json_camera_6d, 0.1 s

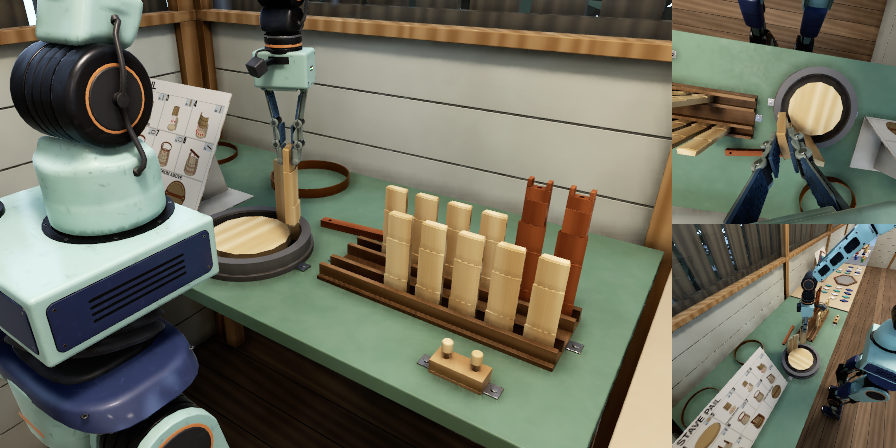R -86 -131 995, 1 90 44, -98 -9 20, 14. Base. Camera 545, -1 -89 -45
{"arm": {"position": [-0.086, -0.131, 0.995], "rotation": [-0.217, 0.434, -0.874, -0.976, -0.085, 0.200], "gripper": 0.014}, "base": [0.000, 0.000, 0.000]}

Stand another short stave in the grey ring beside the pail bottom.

{"arm": {"position": [-0.087, -0.133, 1.000], "rotation": [-0.193, 0.442, -0.876, -0.981, -0.077, 0.178], "gripper": 0.001}, "base": [0.000, 0.000, 0.000]}
